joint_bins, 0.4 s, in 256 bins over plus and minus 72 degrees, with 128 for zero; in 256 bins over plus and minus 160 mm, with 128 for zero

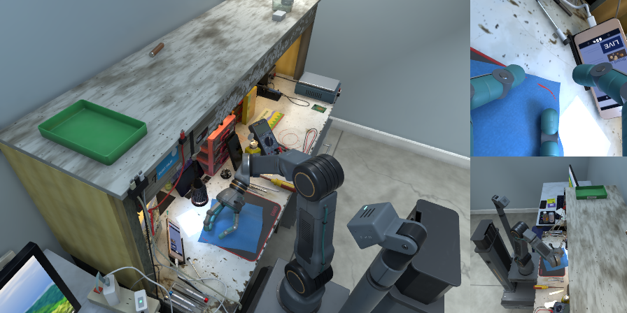R joints 28 6 125 23 99 -87, 389 50 793, 12 84 -54, 98 -3 18, 49, tips 0 -33 147, 29 16 147, -27 17 146. Torso joints 153. Camera 93 568 1689, 30 -67 -68, -89 -45 4

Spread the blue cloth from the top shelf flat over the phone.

128 128 128 128 128 129 90 128 128 128 128 128 128 127 129 129 128
